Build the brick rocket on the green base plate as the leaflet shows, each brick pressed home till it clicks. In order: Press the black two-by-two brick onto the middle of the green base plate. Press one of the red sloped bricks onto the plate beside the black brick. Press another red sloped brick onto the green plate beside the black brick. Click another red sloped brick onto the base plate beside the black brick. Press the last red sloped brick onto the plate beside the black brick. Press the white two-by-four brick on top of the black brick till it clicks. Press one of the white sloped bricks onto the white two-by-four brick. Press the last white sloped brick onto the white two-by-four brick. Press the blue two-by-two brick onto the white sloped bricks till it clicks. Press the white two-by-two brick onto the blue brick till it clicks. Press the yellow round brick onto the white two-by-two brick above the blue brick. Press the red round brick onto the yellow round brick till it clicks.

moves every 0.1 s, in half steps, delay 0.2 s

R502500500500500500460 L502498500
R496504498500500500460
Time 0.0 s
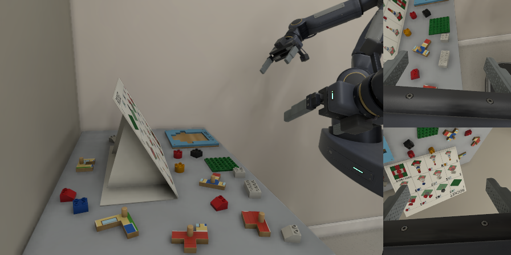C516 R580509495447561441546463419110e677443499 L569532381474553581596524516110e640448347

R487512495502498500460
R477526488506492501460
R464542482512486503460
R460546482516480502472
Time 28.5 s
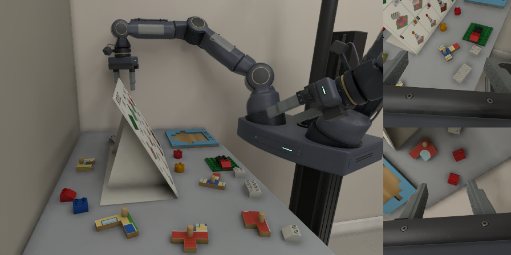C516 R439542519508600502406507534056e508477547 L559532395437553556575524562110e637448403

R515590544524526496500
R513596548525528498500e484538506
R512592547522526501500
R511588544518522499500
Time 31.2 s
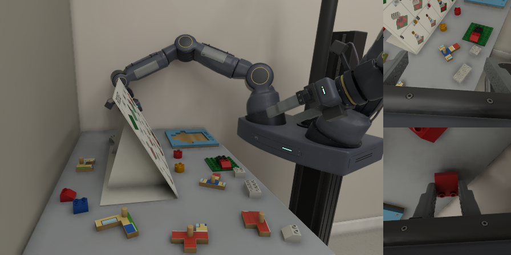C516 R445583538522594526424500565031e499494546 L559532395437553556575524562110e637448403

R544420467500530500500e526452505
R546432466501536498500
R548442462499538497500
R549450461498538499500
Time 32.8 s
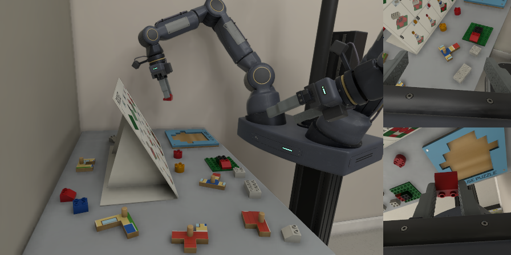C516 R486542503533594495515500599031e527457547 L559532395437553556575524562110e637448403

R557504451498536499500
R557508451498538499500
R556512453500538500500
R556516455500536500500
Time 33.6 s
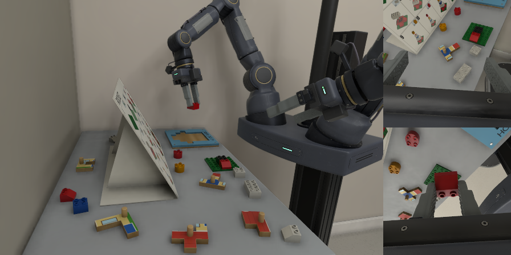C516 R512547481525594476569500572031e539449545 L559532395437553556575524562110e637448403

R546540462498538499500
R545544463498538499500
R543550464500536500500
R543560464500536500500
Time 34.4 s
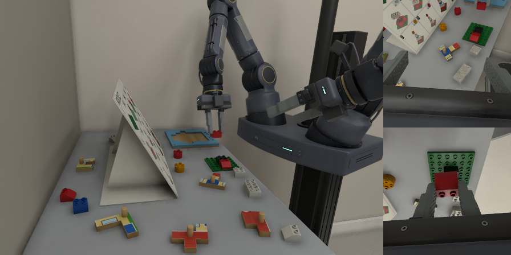C516 R530568464510594468595500530031e532450530 L559532395437553556575524562110e637448403

R504546500500502500500
R501528503
R499514502
hold
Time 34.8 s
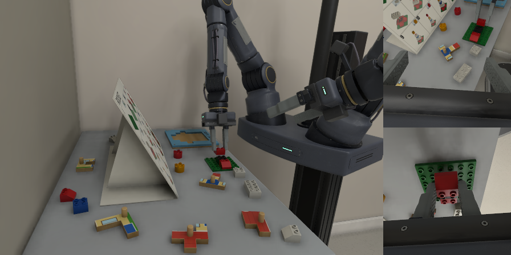C516 R533581462507594467597501524031e527455514 L559532395437553556575524562110e637448403

hold
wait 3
R499500502
hold
hold
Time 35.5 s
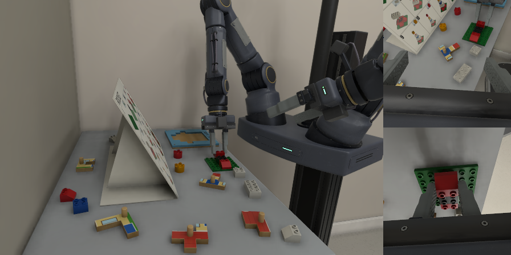C516 R533583462507594467597501524031e525456512 L559532395437553556575524562110e637448403

hold
R503502499
R503504497
R503504497
R503504499
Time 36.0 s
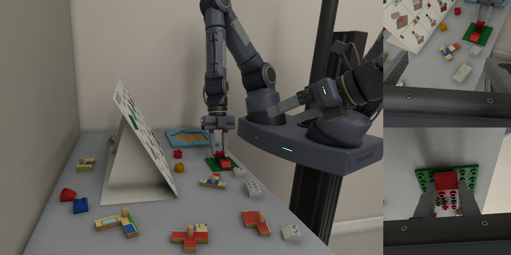C516 R533584462507594467597501524031e525456511 L559532395437553556575524562110e637448403

hold
R499502502
R499504502
R501504503
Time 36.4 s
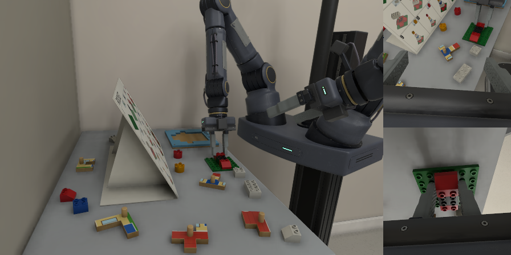C516 R533584461507594467597501524031e525457510 L559532395437553556575524562110e637448403

R501508503
R501516503
R502520501
R502522501
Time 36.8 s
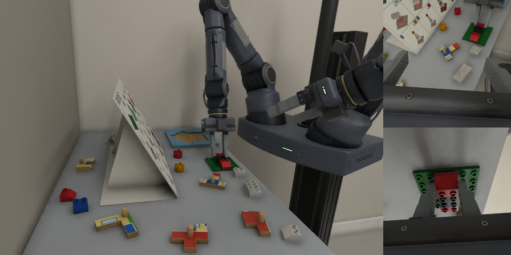C516 R533585461507594467597501524031e524457510 L559532395437553556575524562110e637448403

R502522501
hold
R501504503
R500494504
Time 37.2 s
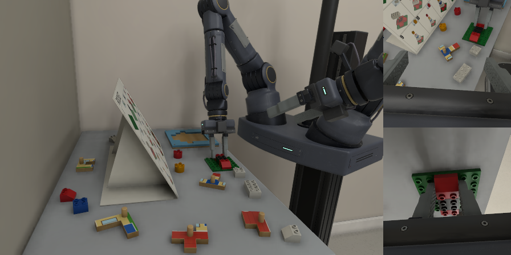C516 R533587461508594467597500524031e523459508 L559533395437553556575524562110e637448402

R500492504
R503494503500500500500
hold
hold
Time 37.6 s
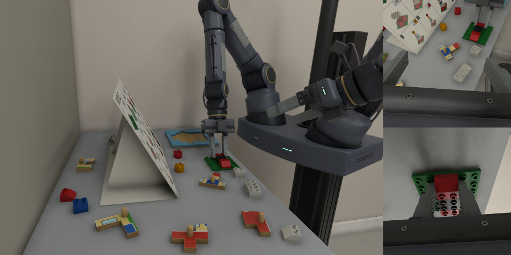C516 R533586462507594467597501524031e524458509 L559533395437553556575524562110e637448403

R500498500500500500512
hold
hold
hold
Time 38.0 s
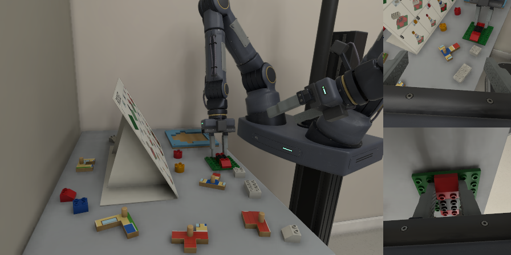C516 R533586461508594467597500523031e524458509 L559532395437553556575524562110e637448403

hold
hold
hold
hold
R501498503
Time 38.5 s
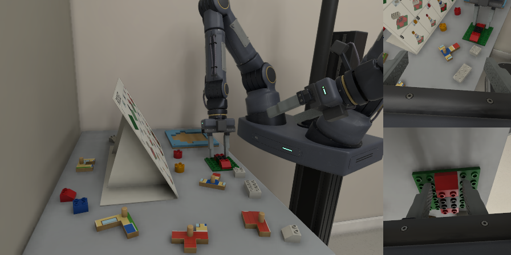C516 R533586461508594467597500523043e524458509 L559532395437553556575524562110e637448403

R501490503
R502480501
R502472501508500501500
R502472501518500504500e541474488
R501482498522500505500e539478472
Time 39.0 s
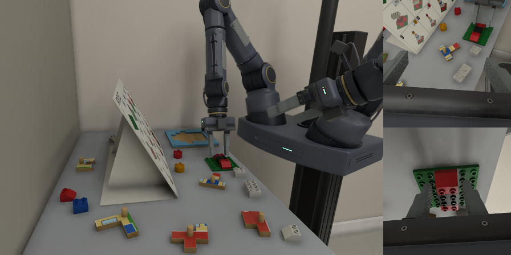C516 R533584461508594467597500523043e525456511 L559532395437553556575524562110e637448403

R503494499522500505500e534488458
R503500499524502506500
R502500501522502505500
R502500501522500505500
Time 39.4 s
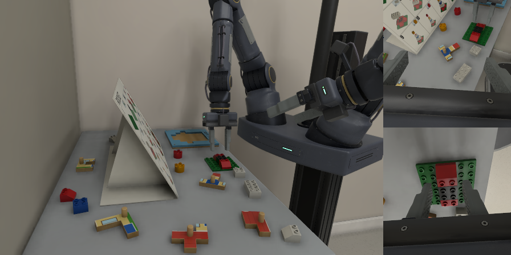C516 R533580461504598482597500524043e534452506 L559532395437553556575524562110e637448402

R502500501520500505500
R502498501512500503500
hold
hold
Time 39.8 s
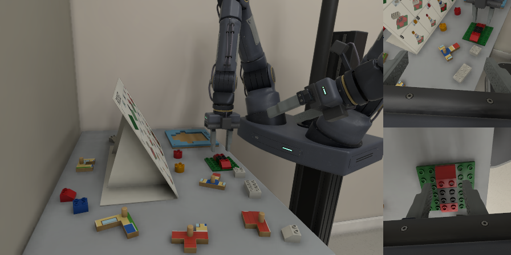C516 R533580461500600498597500523043e540452497 L559532395437553556575524562110e637448402

R499500502500500500460
R501500503500500500460
R502500501500500500460
hold
R501498503500500500464
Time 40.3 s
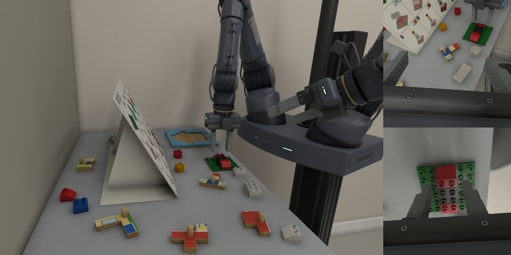C516 R533580461500600500597500523043e540452496 L559532395437553556575524562110e637448402

R501498503
hold
hold
R499500502
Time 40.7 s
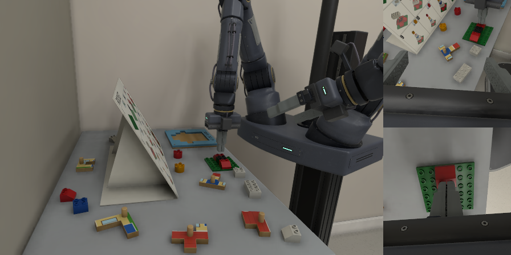C516 R533580461500600500597500523000e540452496 L559532395437553556575524562110e637448402

R499504502
R499510502
R500518500e504510477
R500522500e504512471
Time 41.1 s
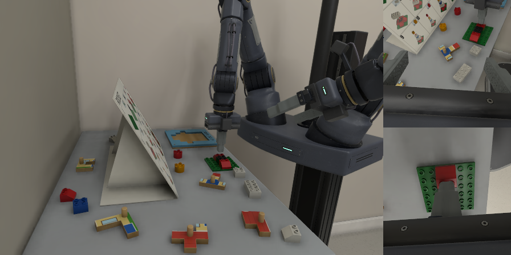C516 R533581461500600500597500523000e540452496 L559532395437553556575524562110e637448402

R501520503e503512473
R501526503e500514471
hold
R501524503
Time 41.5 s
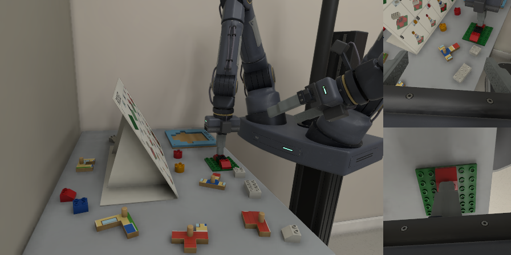C516 R533583461500600500597500523000e541453492 L559532395437553556575524562110e637448402

R501512503
R501502503
R501498503
hold
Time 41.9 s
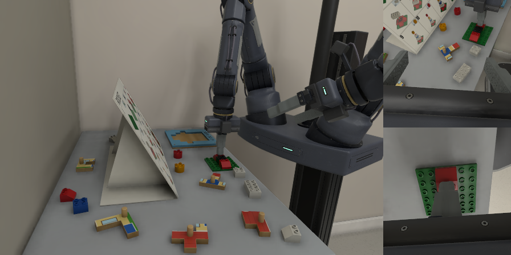C516 R533583461500600500597500523000e542453492 L559533395437553556575524562110e637448402

hold
hold
R501486503500500500540
R500470504500500500540
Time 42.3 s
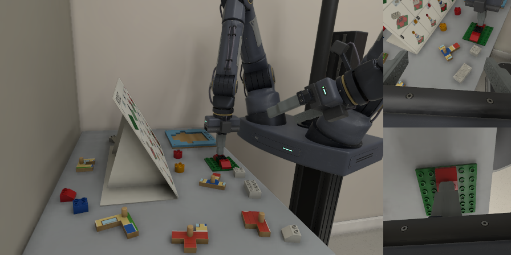C516 R533583461500600500597500523000e542453492 L559532395437553556575524562110e637448403

R498452514500500500540
R493440530500500500540
R480442554500500500528
R464452578
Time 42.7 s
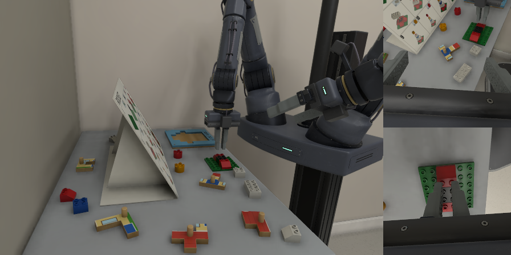C516 R533577462500600500597500523019e544449498 L559532395437553556575524562110e637448403

R451464590
R443472591
R436478587
R433484584
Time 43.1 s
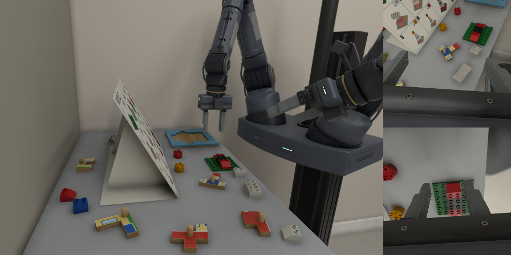C516 R525566477500600500597500523047e546444518 L559532395437553556575524562110e637448402

R430488580
R427492579
R424496575
R420498575501500503500
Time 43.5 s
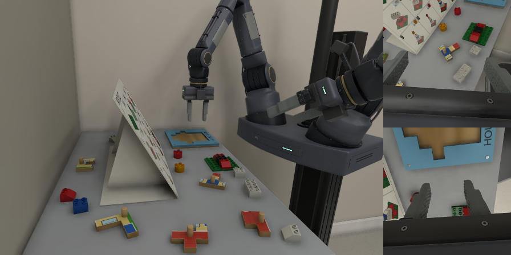C516 R511562495500600500597500523047e546444531 L559532395437553556575524562110e637448402

R417500572503504508500
R411502570507510514500
R409504564508516521500
R409506560506518525500
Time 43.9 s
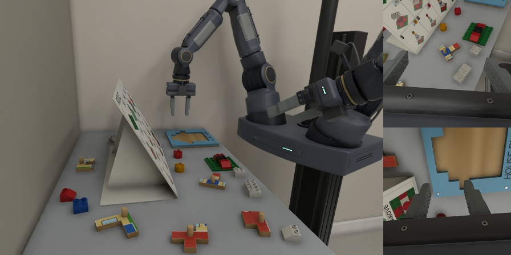C516 R493562511498600500598502522047e542445534 L559532395437553556575524562110e637448402

R408508557506518520500
R406512556508516510500e445530486
R407516550510512493500
R410518543508510482500
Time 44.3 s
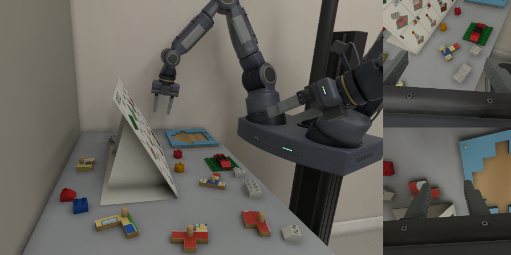C516 R473563525484599507598515509047e535449531 L559532395437553556575524562110e637448402

R410522534509510480500
R407526526510508483500
R405534505507504490500
R413540484
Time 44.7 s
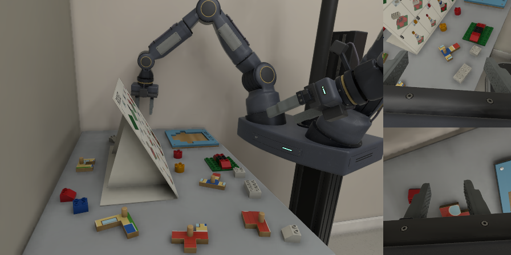C516 R452568534495599515600504501047e517462527 L559532395437553556575524562110e637448402

R435542459
R463536441
R488528440
R504520452
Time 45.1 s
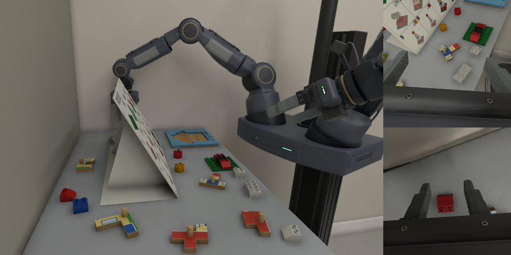C516 R434577532501598518600499500047e502481522 L559532395437553556575524562110e637448403

R508526473
R505532494
R502528501
R502518501
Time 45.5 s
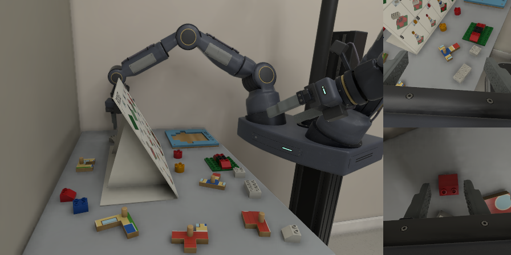C516 R433583521500598518600500500047e501485516 L559532395437553556575524562110e637448403

R502508501
hold
hold
hold
